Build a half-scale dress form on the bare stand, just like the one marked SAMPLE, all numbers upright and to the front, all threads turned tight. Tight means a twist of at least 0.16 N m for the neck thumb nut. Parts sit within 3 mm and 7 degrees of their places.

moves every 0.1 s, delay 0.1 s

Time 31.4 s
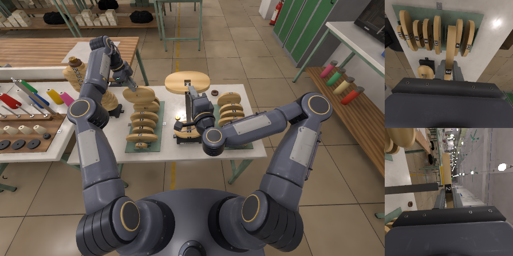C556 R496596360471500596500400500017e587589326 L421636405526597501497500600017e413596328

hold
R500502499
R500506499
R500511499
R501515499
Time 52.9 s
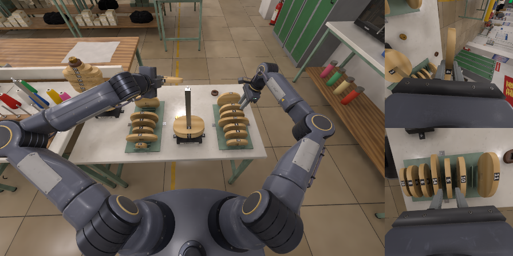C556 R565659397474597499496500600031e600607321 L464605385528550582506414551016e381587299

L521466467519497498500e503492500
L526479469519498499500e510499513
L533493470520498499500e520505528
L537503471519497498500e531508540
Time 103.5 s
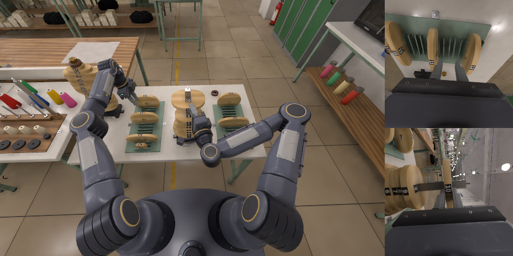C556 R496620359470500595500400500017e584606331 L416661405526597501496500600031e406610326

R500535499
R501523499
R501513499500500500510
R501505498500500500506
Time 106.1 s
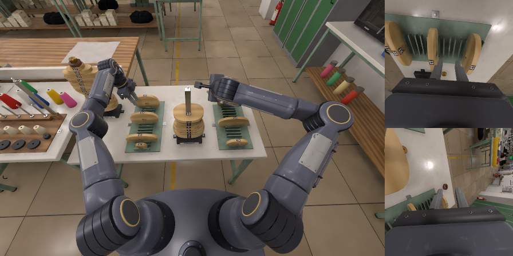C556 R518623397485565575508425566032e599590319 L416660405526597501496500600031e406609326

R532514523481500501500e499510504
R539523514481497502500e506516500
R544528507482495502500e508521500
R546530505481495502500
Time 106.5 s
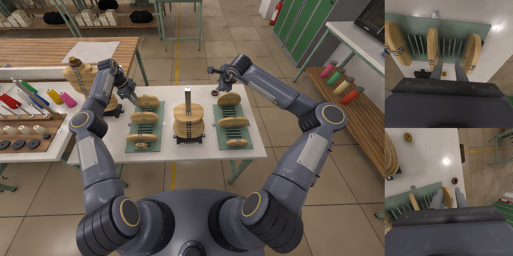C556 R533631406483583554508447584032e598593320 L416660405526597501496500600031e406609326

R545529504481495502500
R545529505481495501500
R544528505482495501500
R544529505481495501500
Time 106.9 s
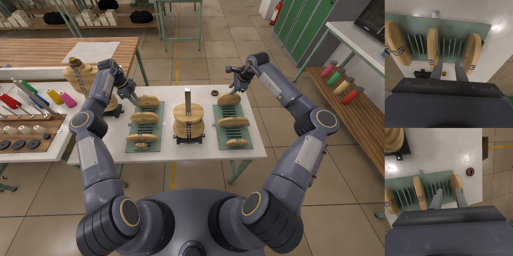C556 R551643409477593528502472596032e599601321 L416661405525597501496500600031e405609326

R538530503483496501500
R529530502485497501500
R517525499489498500500
R507519498493499499500
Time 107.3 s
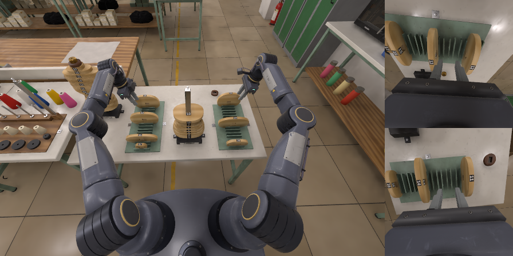C556 R566656410474596503497496600032e588606329 L416661404525597501496500600031e405609325

R502510498
hold
hold
hold
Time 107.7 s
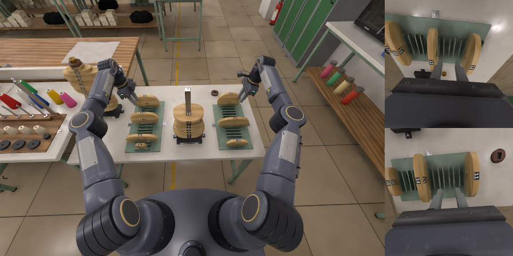C556 R567660410474597499496500600032e583608332 L416660404526597501496500600031e405609325

R500499499500500500500 B504500500
B516500500
R499500499 B530500500
B541500500
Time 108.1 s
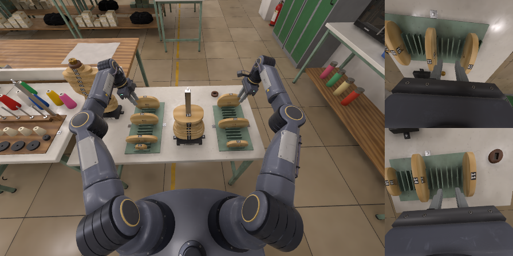C556 R567659411474597499496500600032e582608332 L416660405526597501496500600031e406610326

B541500500
B533500500
B517500500
hold
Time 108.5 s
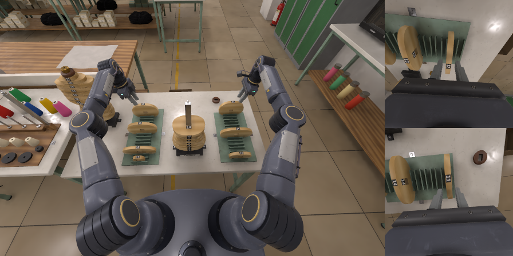C556 R566661409475597499496501600032e583608329 L416661404526597500496501600031e406609323

hold
hold
hold
hold
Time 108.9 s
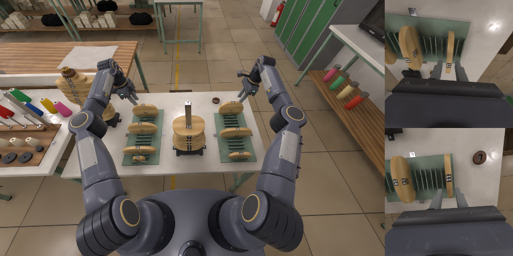C556 R567660410474597499496500600032e583608332 L416660404526597501496500600031e405609325

hold
hold
R496504498 L503505498
R493511498 L507511499
R491518498 L509518499
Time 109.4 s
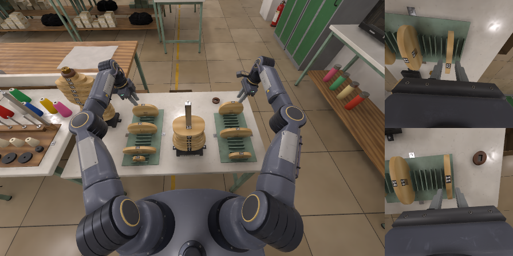C556 R565661410474597499496500600032e583608332 L417662404526597501496500600031e405610325

R491520498 L510521499
R492518498 L507518498
R495512498 L504512498
L502506498
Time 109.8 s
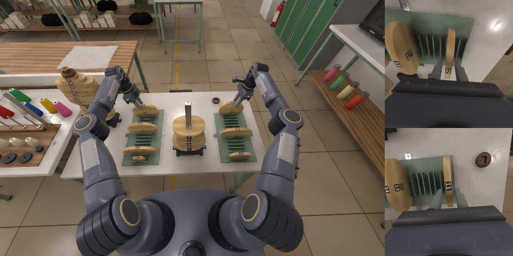C556 R562669410475597499496500600032e583613332 L420670404525597501496500600031e405614325

hold
R500499499 L500499499
R500499499500500500469 L500499499500500500469
hold
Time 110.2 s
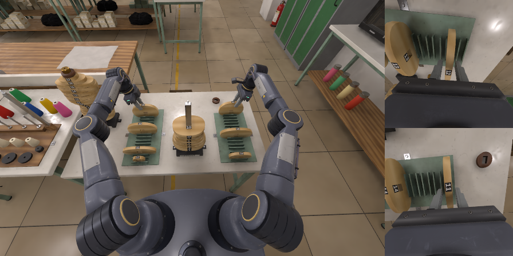C556 R562670410474597499496500600032e583614332 L420671405525597501496500600031e405615325

hold
hold
hold
hold
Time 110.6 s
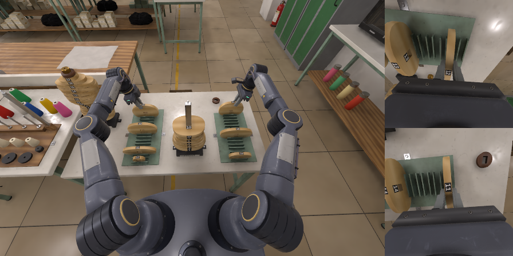C556 R562670410475597499496500600017e583613332 L420671405525597501496500600017e405615325

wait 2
R500494498 L500492498
R500486498 L500483498
R500472498 L500468499
R499461499 L501456499
R500453499 L501447498
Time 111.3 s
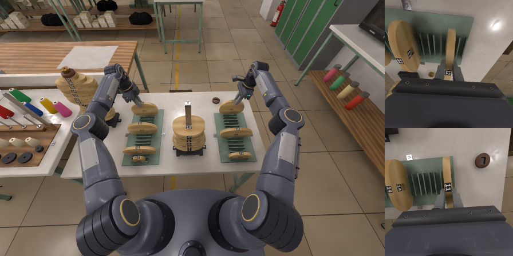C556 R562665409475597499496500600017e583611331 L420665404525597501496500600017e405612325

R500451498 L500446498
R500460498 L500454498
R499473498 L501469498
R499485498 L501483498
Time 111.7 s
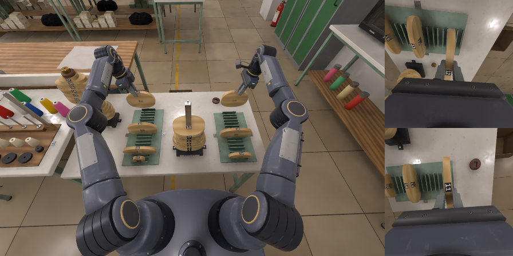C556 R562646410475597499496500600017e580601332 L420644405525597501496500600017e409601327

hold
R500499498
hold
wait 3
R499499497 L500500498
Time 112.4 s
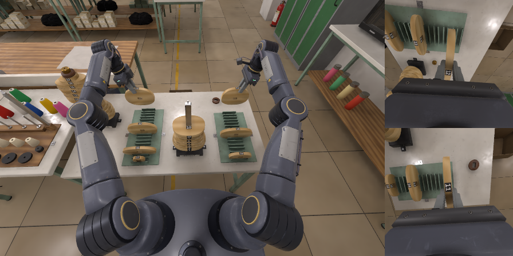C556 R562643410475597499496500600017e579599333 L420640405525597501496500600017e411598327

hold
R500499498
hold
hold
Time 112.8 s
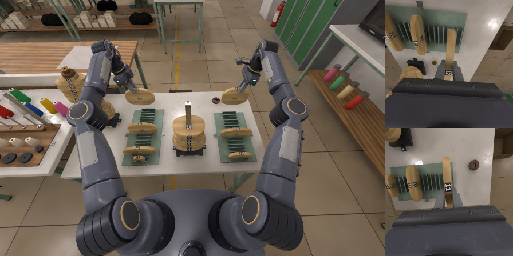C556 R562643409475597499496500600017e579599332 L420640405525597501496500600017e411598327

B496500500
B483500500
L500498496 B468500500
B458500500
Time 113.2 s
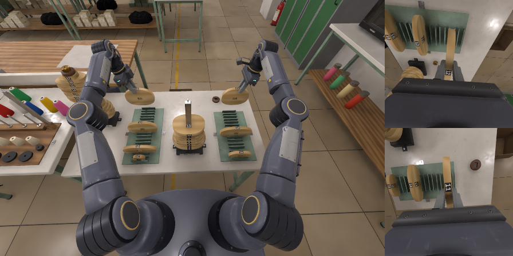C556 R562644409475597498496501600017e579599332 L420641404525597500496501600017e411598327

B459500500
B469500500
B485500500
hold
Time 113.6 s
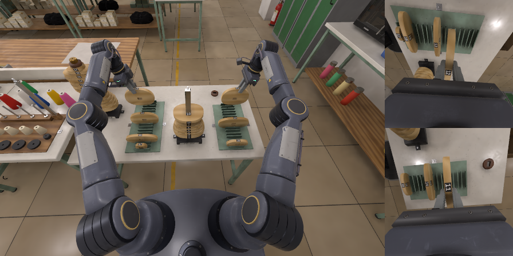C556 R562642410475597499496500600017e579599335 L420640405525597501496500600017e410598329

hold
hold
hold
hold
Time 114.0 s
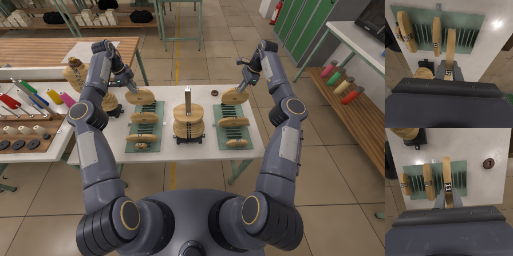C556 R562643409475597499496500600017e579599332 L420640404525597500496500600017e411598327

hold
hold
R496495495504500500500
R492490490508500501500
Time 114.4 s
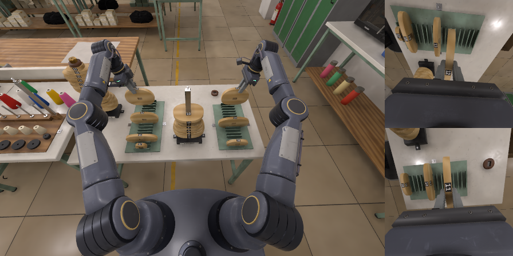C556 R562643409475597499496500600017e579599332 L420640404525597501496500600017e410598327

R488484484512500501500
R485480481514500502500
R481477479517499502500
R479475477519499502500
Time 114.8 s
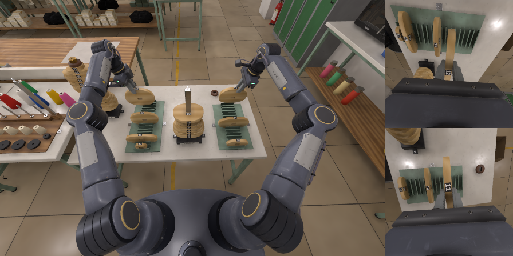C556 R556636403474595517496482598017e596597323 L420640404525597501496500600017e410598327

R478474476519499502500
R478473475520500502500
R478473476520500502500
R478472476520499502500e517494476
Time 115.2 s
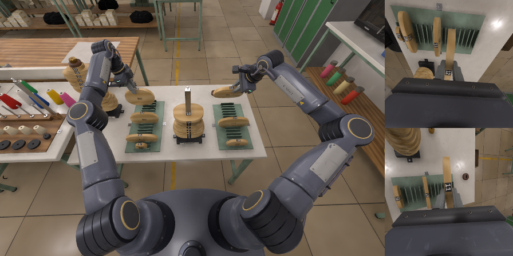C556 R547626394472586543496454589017e609593309 L420640404525597500496500600017e410598327

R478472476520499502500
R479472475520499502500
R479472475519499502500
R478472475519499502500
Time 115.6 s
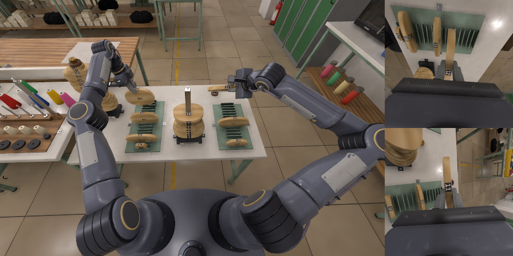C556 R538615384469569566497430572017e616589299 L420640405525597501496500600017e410598327

R477472474520499502500e505494487
R478472474520499502500e503498492
R478473475520500501500e501499498
R477474476520500501500e497499505
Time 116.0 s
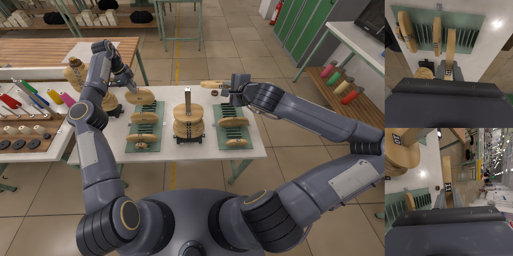C556 R529603374467547582499413549017e619586292 L420640405525597501496500600017e411598327

R474476476520501501500e491499515
R471480476520502500500e484497526
R465488478519502500500e472496539
R458496481517501500500e459496551
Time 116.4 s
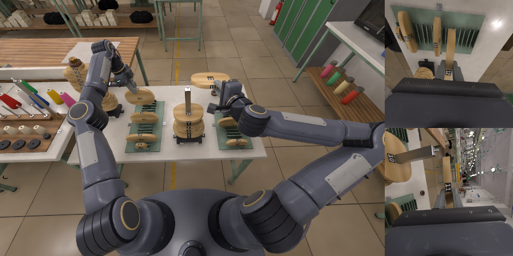C556 R518594364469521593499403522017e615584298 L420640405525597501496500600017e411598327

R454502483515501500500e447497557
R458505486512501500500e443499550
R467505488508501500500e452501537
R480503492504500500500
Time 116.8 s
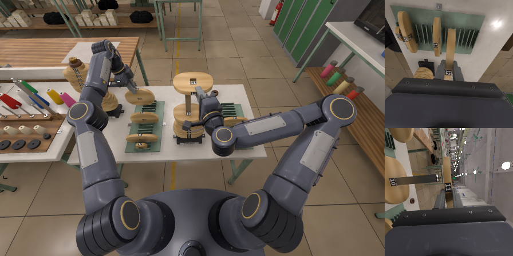C556 R500596358470503595500400503017e595583319 L420640405525597501496500600017e411599327

R491501495502500500500
L501498498
hold
hold
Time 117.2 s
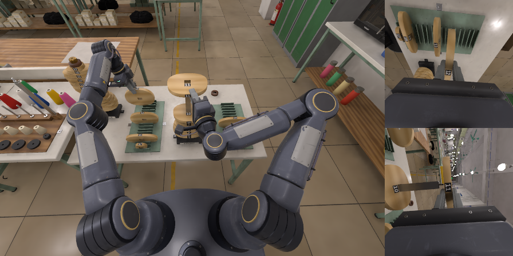C556 R496597356471500596500400500017e586583325 L420640405525597501496500600017e411598327

hold
hold
hold
R501499500
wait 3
R500503498
R500507498
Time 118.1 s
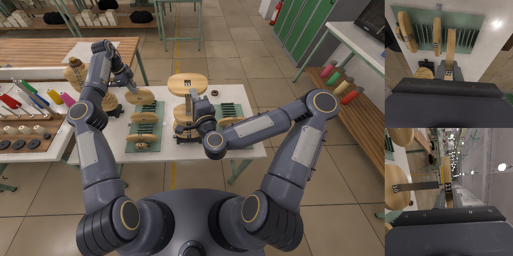C556 R497597357470500596500400500017e587583325 L420640405525597501496500600017e411598327

R500512499
R500517499
R500526499
R500534499
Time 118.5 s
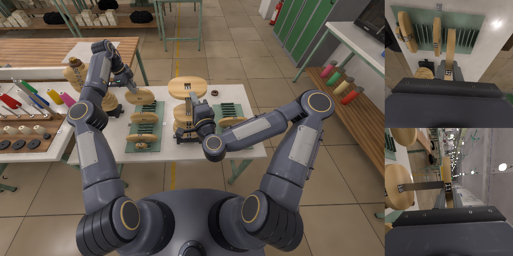C556 R496602357470500596500400500017e586586326 L420640405525597501496500600017e411598327

R501544499e492534512
R501550498e492540512
R501549498
R500540499
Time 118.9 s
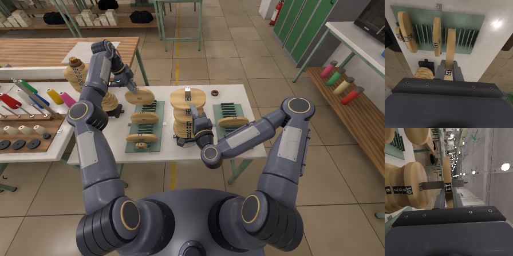C556 R497619357470500596500400500017e582599331 L420640405525597501496500600017e411598327

R500527499
R500515499500500500510
R501506499500500500506
hold
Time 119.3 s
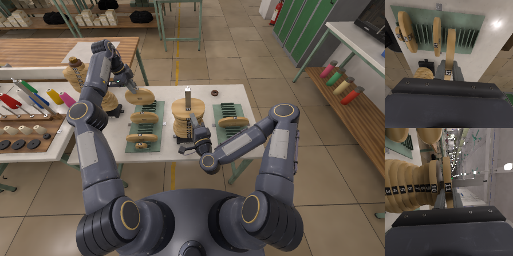C556 R496632356470500596500400500017e580608333 L420640405525597501496500600017e411598327

hold
hold
hold
hold
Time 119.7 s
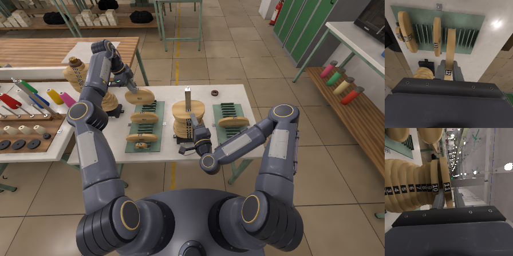C556 R497633356470500596500400500023e580608333 L420640405525597501496500600017e411598327

hold
R501499495 L504494496504500500500
R504498491 L509489493508501501500
R508493487498500500500 L513482488512501501500
R514487486495500500508 L518477486515501501500
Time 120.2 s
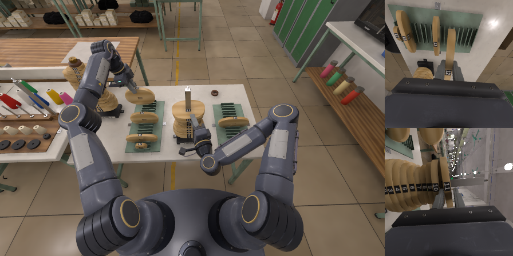C556 R497632355470500595500400500023e580608333 L422638403524597506497495600017e404598323

R519479492492501500500 L521474484517501501500
R525473499488502501500 L523471482519502501500
R525481508484504501500e540467470 L523471482519502500500
R522489515482505501500e534474470 L523471483519501500500
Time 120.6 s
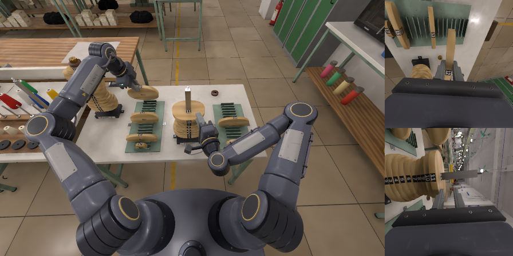C556 R505625353472512595500401513023e590599327 L430628398522593529499471596017e388595311

R519494519481506501500e528477473 L523470483520501501500
R518496519481506501500e520482477 L523470483519502502500
R518496519481507501500e516485481 L524470482519502501500
R519496518481507501500e511487483 L524470482519502501500e490492484
